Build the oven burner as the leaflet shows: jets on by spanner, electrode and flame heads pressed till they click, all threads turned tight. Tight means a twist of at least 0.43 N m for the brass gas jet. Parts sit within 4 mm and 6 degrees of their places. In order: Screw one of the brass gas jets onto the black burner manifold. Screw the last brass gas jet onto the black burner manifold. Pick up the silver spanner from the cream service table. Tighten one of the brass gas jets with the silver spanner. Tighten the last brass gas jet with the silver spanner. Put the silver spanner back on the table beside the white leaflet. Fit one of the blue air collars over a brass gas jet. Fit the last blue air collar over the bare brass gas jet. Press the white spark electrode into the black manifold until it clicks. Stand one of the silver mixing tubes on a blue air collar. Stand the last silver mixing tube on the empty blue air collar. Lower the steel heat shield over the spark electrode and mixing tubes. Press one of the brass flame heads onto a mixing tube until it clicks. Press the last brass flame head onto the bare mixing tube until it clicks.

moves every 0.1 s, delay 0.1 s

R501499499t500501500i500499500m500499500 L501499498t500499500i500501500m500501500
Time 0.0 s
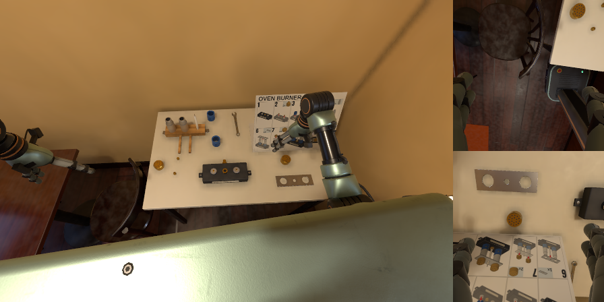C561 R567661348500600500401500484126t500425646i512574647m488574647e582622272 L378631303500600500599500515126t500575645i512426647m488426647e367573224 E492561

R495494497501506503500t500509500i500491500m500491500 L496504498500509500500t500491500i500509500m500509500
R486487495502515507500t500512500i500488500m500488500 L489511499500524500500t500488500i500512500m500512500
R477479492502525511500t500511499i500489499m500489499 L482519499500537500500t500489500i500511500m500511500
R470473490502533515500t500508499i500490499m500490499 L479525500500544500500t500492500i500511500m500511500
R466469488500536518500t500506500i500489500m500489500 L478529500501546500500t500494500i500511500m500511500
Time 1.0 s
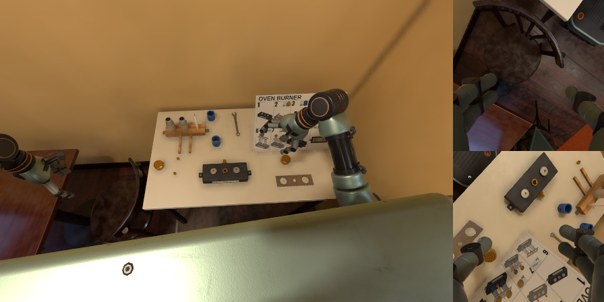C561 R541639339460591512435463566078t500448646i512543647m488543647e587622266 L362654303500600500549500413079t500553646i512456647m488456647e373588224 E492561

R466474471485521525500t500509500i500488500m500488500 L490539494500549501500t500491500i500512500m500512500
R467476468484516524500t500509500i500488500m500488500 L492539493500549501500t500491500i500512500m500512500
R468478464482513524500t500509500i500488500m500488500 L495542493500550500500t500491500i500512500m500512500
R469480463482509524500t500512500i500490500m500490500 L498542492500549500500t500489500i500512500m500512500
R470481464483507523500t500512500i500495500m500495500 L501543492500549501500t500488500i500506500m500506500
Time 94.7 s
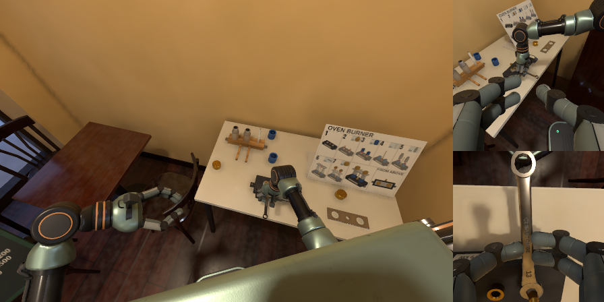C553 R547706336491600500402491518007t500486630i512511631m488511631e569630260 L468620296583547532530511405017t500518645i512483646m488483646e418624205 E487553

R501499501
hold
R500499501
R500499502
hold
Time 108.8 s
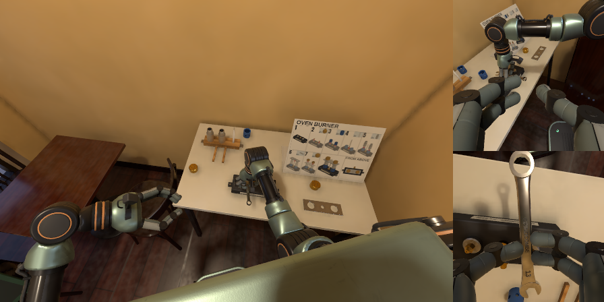C552 R526692348496600501400496496007t500486630i512510631m488510630e552628273 L469620297583546532530512405017t500518645i512483646m488483646e421624208 E487553

B546476491
B552472490
B558469489
B562468489
B564468488
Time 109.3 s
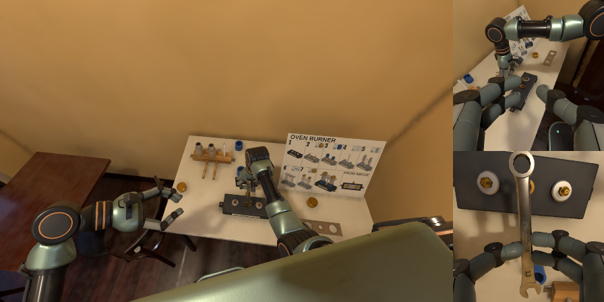C553 R524692347495600500400495496007t500486630i512510631m488510630e546628267 L467620297582547532530512405017t500518645i512483646m488483646e416625202 E487553

B564468488
L502499498 B564467487
B559469488
B555472489
B549475491
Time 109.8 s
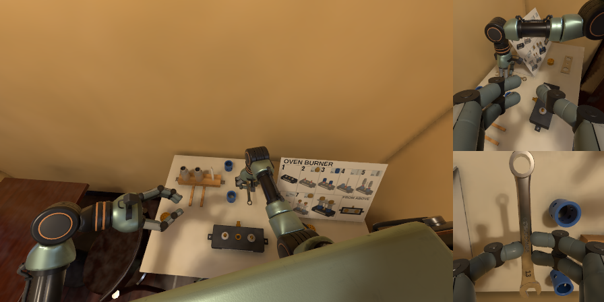C553 R524693346495600500400495496007t500486630i512510631m488510630e548628268 L467620296582547532530511405017t500518645i512483646m488483646e417624203 E487553

B543478492
B533483494
B524488495
B515493497
hold
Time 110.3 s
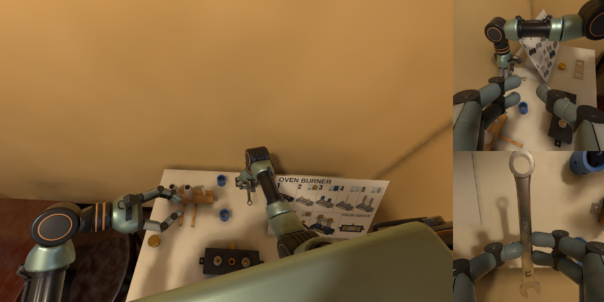C553 R525693346495600500400495496007t500486630i512510631m488510630e548628267 L468620295583547532530511405017t500518645i512483646m488483646e417624201 E487553

hold
Rt500518486
hold
hold
hold
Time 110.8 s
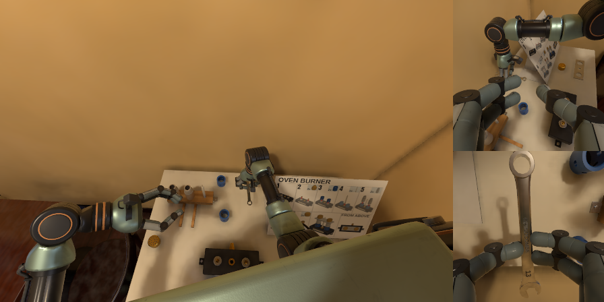C553 R525692347495600500400495496007t500486630i512510631m488510630e548628271 L468620297583546532530511405017t500518645i512483646m488483646e418624205 E487553

hold
hold
hold
hold
R503511502
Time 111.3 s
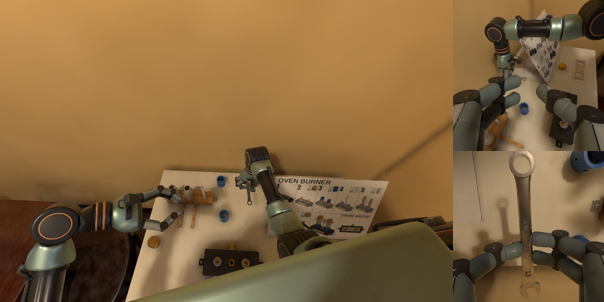C553 R525692347495600500400495496007t500486630i512510631m488510630e548628270 L468620296583547532530511405017t500518645i512483646m488483646e418624205 E487553

R506525506
R509537509
R509539510
R508533508
R506523505
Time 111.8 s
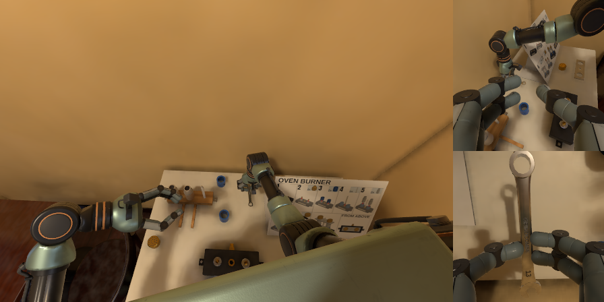C553 R528708350495600500400495496007t500486630i512510631m488510630e550626276 L468620296583547532530511405017t500518645i512483646m488483646e418624204 E487553

R503512502
hold
hold
R501498499500501500500
hold
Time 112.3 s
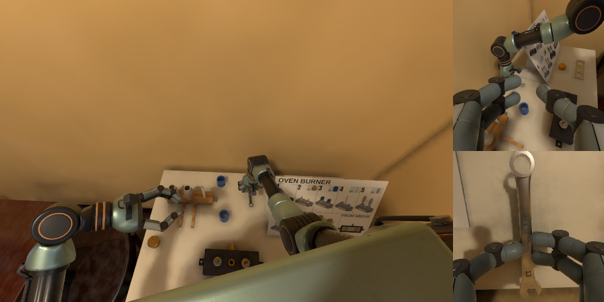C553 R529712352495600500400495496007t500486630i512510631m488510630e551625280 L468620296583547532530511405017t500518645i512483646m488483646e418624205 E487553

hold
hold
R500499499
R500503499
R500510499500499500500
R500513500
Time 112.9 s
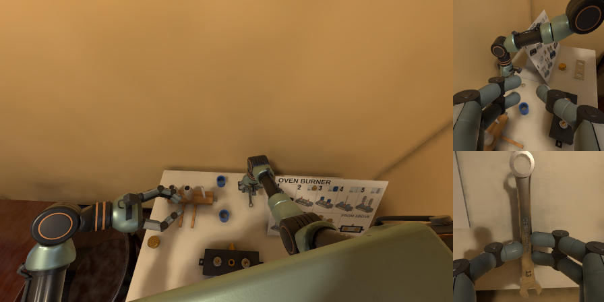C553 R529713352495600500400495497007t500486630i512510631m488510630e550625280 L468620296583547532530511405017t500518645i512483646m488483646e418624205 E487553

R500512500
R500509500
R501508499
R501505499
R501502499
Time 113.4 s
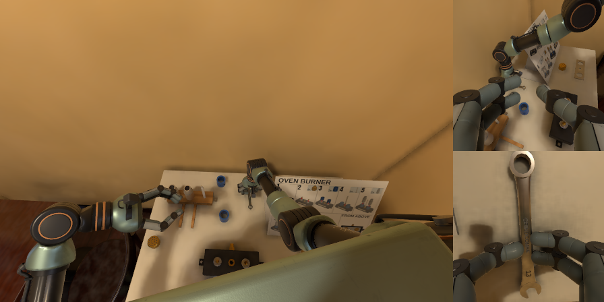C553 R529719352495600500400495496007t500486630i512510631m488510631e550623284 L468620296583547532530511405017t500518645i512483646m488483646e418624204 E487553

hold
hold
hold
Rt500510493i500493496m500493497
Rt500501500i500499500m500499500
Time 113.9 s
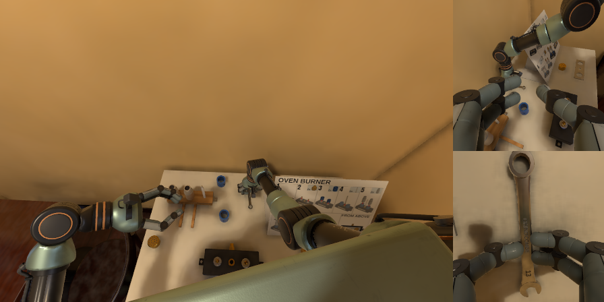C553 R529720352495600500400495496007t500486630i512510631m488510630e550623285 L468620296583547532530511405017t500518645i512483646m488483646e418624205 E487553

Rt500498500i500501500m500501500
Rt500497500i500503500m500503500
Rt500495500i500504500m500504500
Rt500492500i500509500m500508500
Ri500508500m500507500
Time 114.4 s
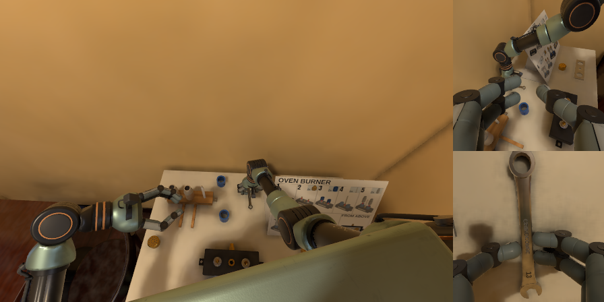C553 R529720352495600500400495496016t500481630i512515631m488514631e549623284 L468620296583547532530511405017t500518645i512483646m488483646e418624205 E487553

Rt500495500
Rt500497500m500503500
hold
R500492500t500501500
R500478500
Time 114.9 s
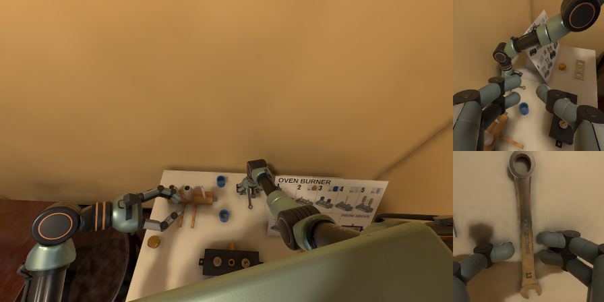C553 R529719352495600500400495496027t500476629i512520631m488520631e550623284 L468620296583547532530511405017t500518645i512483646m488483646e418624204 E487553

R500469499t500502500
R501470498t500502500
R501479498
R501488500
hold
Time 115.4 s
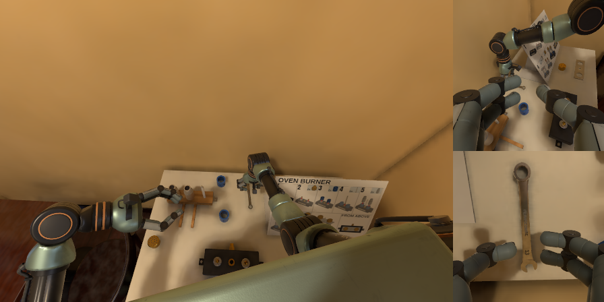C553 R529708352495600500400495496024t500479629i512520631m488520631e551626278 L468620296583547532530511405017t500518645i512483646m488483646e418624205 E487553

hold
R500500499
hold
R500498498
R498490496
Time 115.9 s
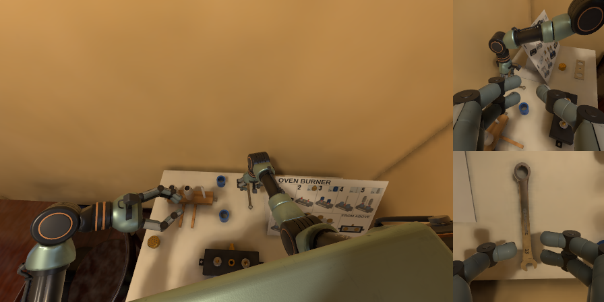C553 R529707352495600500400495496024t500479629i512520631m488520631e551626278 L468620296583547532530511405017t500518645i512483646m488483646e418624205 E487553

R495482493
R491485489
R488493487
R491499490
R497499496
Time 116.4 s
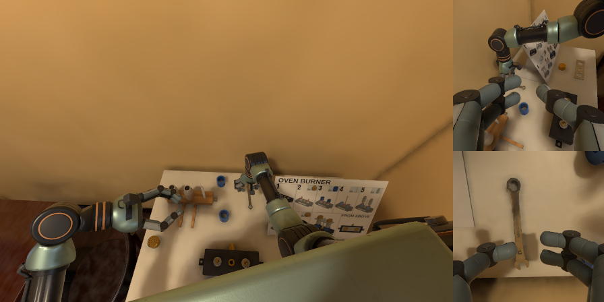C553 R525703348495600500400495496024t500479629i512520631m488520631e549627273 L468620296583547532530511405017t500518645i512483646m488483646e418624205 E487553

hold
hold
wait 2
R501499499
hold
hold
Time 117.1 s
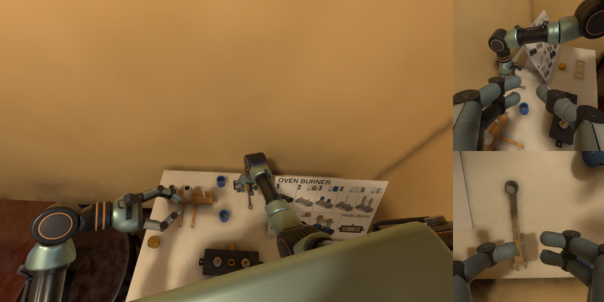C553 R525703347495600500400495496024t500479629i512520631m488520631e548627272 L468620296583547532530511405017t500518645i512483646m488483646e418624205 E487553

hold
Rt500498502i500502502m500502502
Rt500488511i500513511m500513511
Rt500469517i500533517m500533517
Rt500456514i500541514m500541514
Rt500463506i500535505m500535505
hold
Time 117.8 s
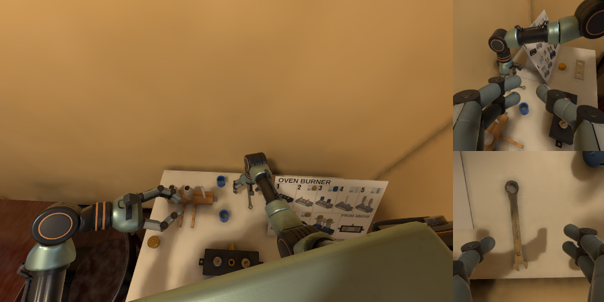C553 R525703347495600500400495496098t500442648i512557649m488557649e548627272 L468620296583547532530511405017t500518645i512483646m488483646e418624205 E487553

Rt500489498i500512498m500512498
Rt500494498
hold
R496494497t500508499i500491499m500491499
R487484492t500512500i500488500m500489500
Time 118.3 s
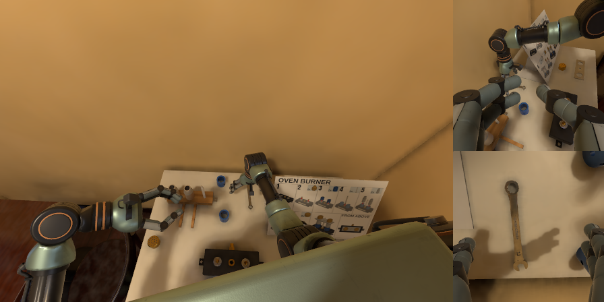C553 R525702347495600500400495496126t500426646i512573647m488573647e548627272 L468620296583547532530511405017t500518645i512483646m488483646e418624205 E487553

R482470488500505503500t500512499i500489499m500489499
R483456487501513506500t500509500i500489500m500489500
R491447488501520509500t500506500i500489500m500489500
R497443490500524512500t500505500i500488500m500488500
R502442493498526513500t500506500i500488500m500489500
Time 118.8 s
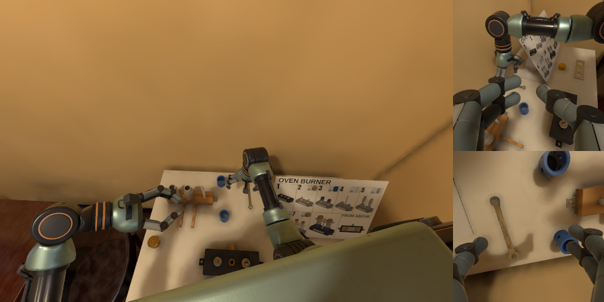C553 R518683342486599503402485516094t500442646i512553647m488553647e546629264 L468620296583546532530511405017t500518645i512483646m488483646e418624205 E487553

R503441494497528514500t500507500i500488500m500488500
R503441493496528515500t500508500i500488500m500488500
R501442492494527516500t500508500i500495500m500495500
R499442488491526518500t500509500i500495500m500495500
R496445482489524521500t500509500
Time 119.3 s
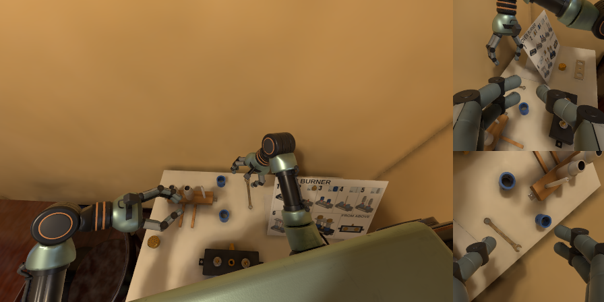C553 R518653339464593509427466560069t500453646i512539647m488539647e555630262 L468620296583547532530511405017t500518645i512483646m488483646e418624205 E487553

R493449474485522523500t500509500
R489456467482519524500t500505499i500493499m500493499
R486464463480514524500t500502500i500499500m500499500
R483471460480510525500t500501500i500501500
R482475460480508524500
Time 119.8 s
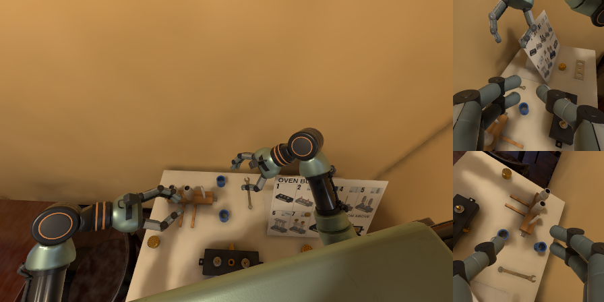C553 R511630324433575502466467588055t500462646i512534646m488534646e576628261 L467620296583547532530511405017t500518645i512483646m488483646e418624205 E487553

R482478461480506522500
R484481464482505520500
R488486472486503516500
R493491482490502510500
R497495492
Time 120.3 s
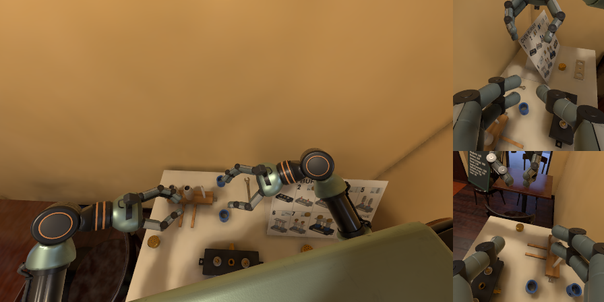C553 R503620307413548491483487598056t500463646i512536646m488535647e590624250 L467620297583547532530511405017t500518645i512483646m488483646e418624205 E487553

hold
hold
hold
R500500499
B500500499
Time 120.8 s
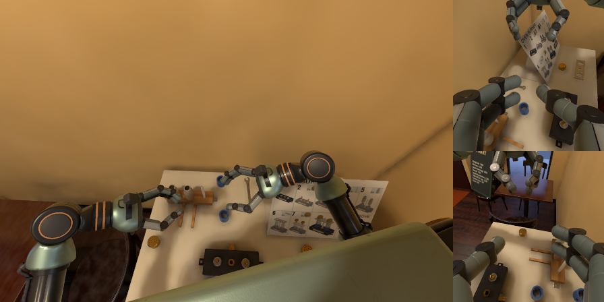C553 R503620306412546490483489598056t500463646i512536646m488535647e590624248 L467620297583547532530511405017t500518645i512483646m488483646e418624205 E487553

B500500493
B500499480
B500498465
B500497452
R502499499500500501500 B500497440
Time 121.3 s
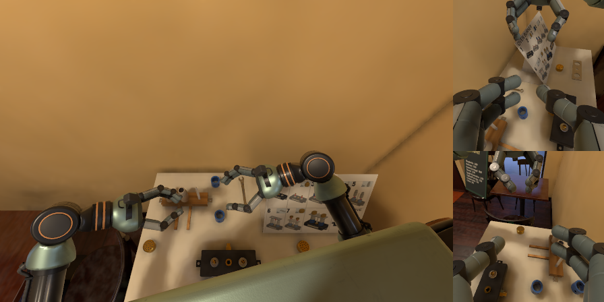C553 R503620306412546490483489598056t500463646i512536646m488535647e590624249 L468620297583546532530511405017t500518645i512483646m488483646e418624204 E487553

B500497431
B500497425
B500496421
B500496422
B500496425
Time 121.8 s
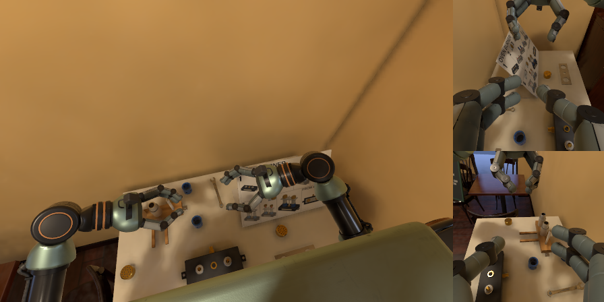C553 R503620306412546490483489598056t500463646i512536646m488535647e590624250 L468620297583547532530511405017t500518645i512483646m488483646e418624202 E487553

B500497433
B500497440
B499498451
B499498466
B500499479
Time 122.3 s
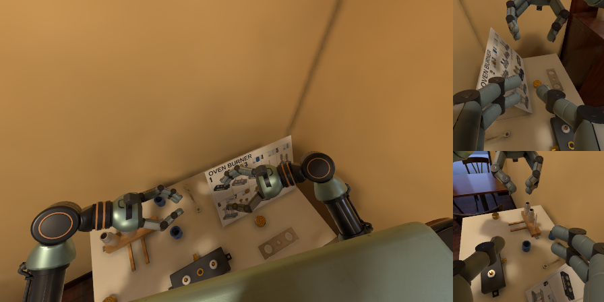C553 R503620306411545490483489598056t500463646i512536646m488535647e590624248 L467620296583547532530511405017t500518645i512483646m488483646e418624205 E487553

hold
hold
hold
hold
hold
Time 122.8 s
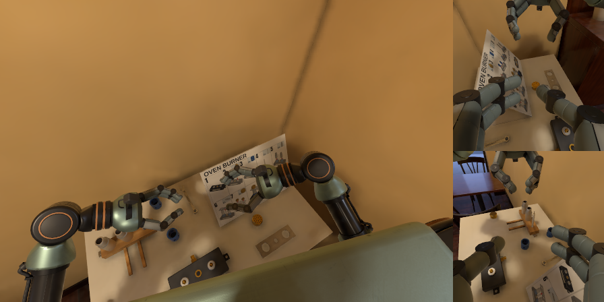C553 R503620306412546490483489598056t500463646i512536646m488535647e591624248 L468620297583547532530511405017t500518645i512483646m488483646e418624205 E487553

hold
E507500
E530500
E560500
E586500
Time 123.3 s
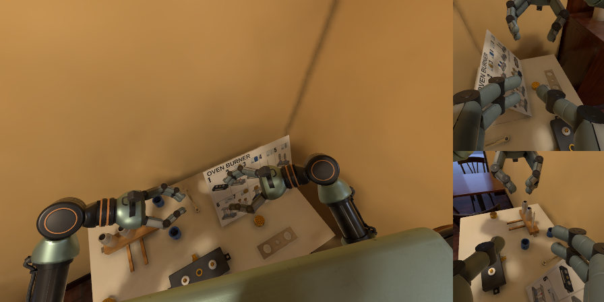C553 R507620306411546495489489599056t500463646i512536646m488535647e591624243 L471620298584547527525511404017t500518645i512483646m488483646e416624210 E490553

E592500
E576500
hold
hold
hold
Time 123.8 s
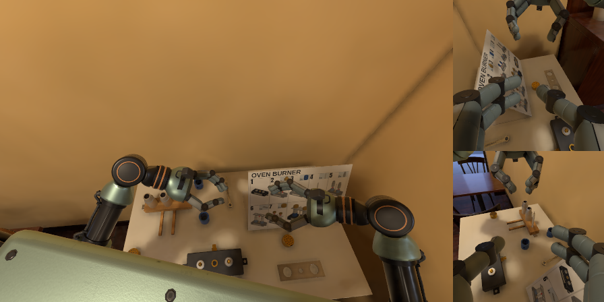C553 R533620299416546528526489596056t500463646i512536646m488535647e588624209 L497620305588547494487511401017t500518645i512483646m488483646e414624243 E512553

hold
hold
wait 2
L493504509502499504500t500508500i500492500m500492500
L486509521503499509500t500517500i500483500m500484500
L479514533505498514500t500517500i500482500m500483500
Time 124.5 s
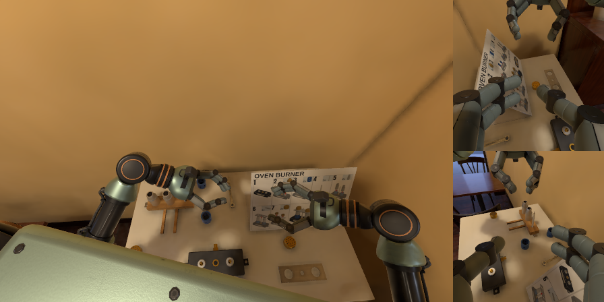C553 R534620298416546530528489595056t500463646i512536646m488535647e588624208 L498621307587548494486512402021t500520645i512482646m488481646e413624246 E512553

L475517541506497517500m500488500
L472520545507497520500t500505500i500494500
L471522547507497521500
L473525546507497521500
L474530543506497521500
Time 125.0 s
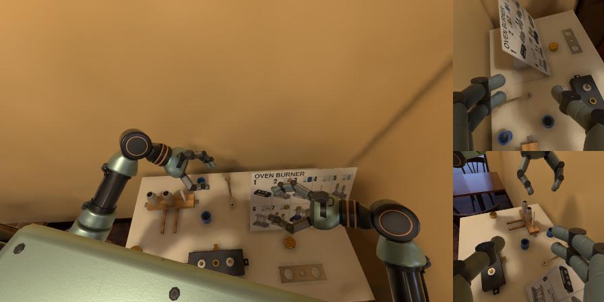C553 R535620298416546530528489595056t500463646i512536646m488535647e588624207 L483632330566575504486518403055t500536646i512464646m488465646e415624264 E512553

L477538540505497521500
L481544536504498521500
L486551531502499520500
L491554524499499518500
L495558519498499517500
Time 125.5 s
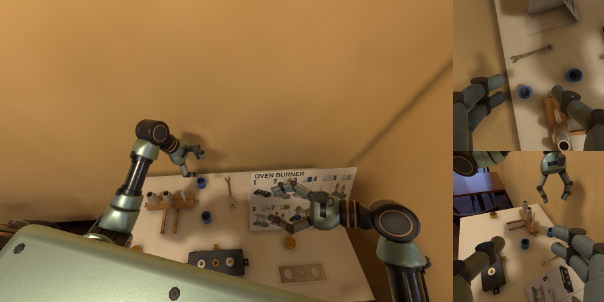C553 R534620298416546530528489595056t500463646i512536646m488535647e588624207 L472652348540591510482518403055t500537646i512464646m488465646e429626271 E512553

L497561516497500516500
L499563514497500515500
L499559513497500515500
L499554512497500513500
L500547510498501511500
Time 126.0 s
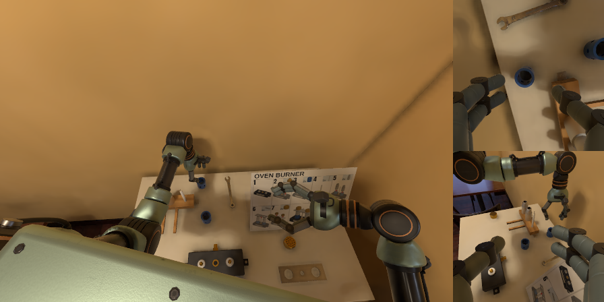C553 R534620298416546530528489595056t500463646i512536646m488535647e588624207 L469686358511599503479505402055t500537646i512464646m488465646e448625280 E512553

L500534507499500508500
L500523504499500506500
L500512502
hold
hold
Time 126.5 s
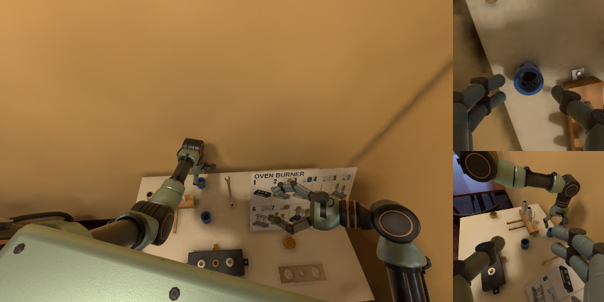C553 R534620298416546530528489595056t500463646i512536646m488535647e588624207 L469699361500600500479500402055t500537646i512464646m488465646e452622285 E512553

hold
L497509499500500501500
L496518499
L497521499
L498517499501499500500
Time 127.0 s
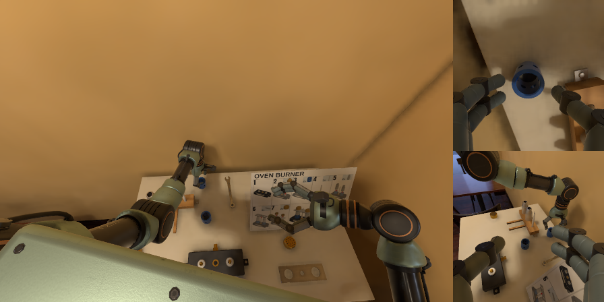C553 R534620298416546530528489595056t500463646i512536646m488535647e588624207 L468703361499600499479499402055t500537646i512464646m488465646e453621287 E512553

L499513499
L499510498
hold
L500501499
hold
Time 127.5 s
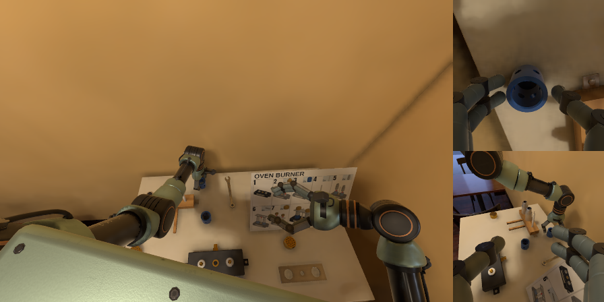C553 R534620298416546530528489595056t500463646i512536646m488535647e588624207 L468710361499600500480500402055t500537646i512464646m488465646e453620289 E512553

hold
Lt500496500i500504500m500504500
Lt500495500i500505500m500505500
Lt500495500m500505500
Lt500495500i500505500m500505500
Lt500495500i500505500m500505500
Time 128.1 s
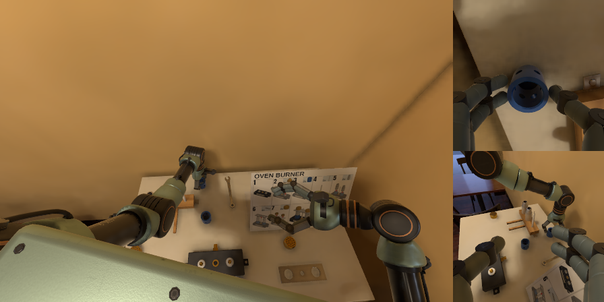C553 R534620298416546530528489595056t500463646i512536646m488535647e588624207 L468710361499600500480500402047t500532646i512468646m488468646e453620289 E512553

Lt500495500i500505500m500505500
Lt500499500i500501500m500505500
Lt500496499i500503500m500502500
Lt500489497i500507498m500507498
Lt500483495i500512497m500511497
L499497499t500483495i500512497m500512497
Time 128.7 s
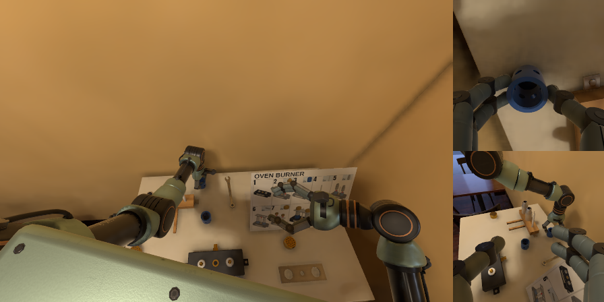C553 R534620298416546530528489595056t500463646i512536646m488535647e588624207 L468710361499600500480500402038t500528646i512472646m488473647e453620289 E512553

L499488499t500483495i500513497m500513497
L499477498
L499466496
L498459493
L495457487
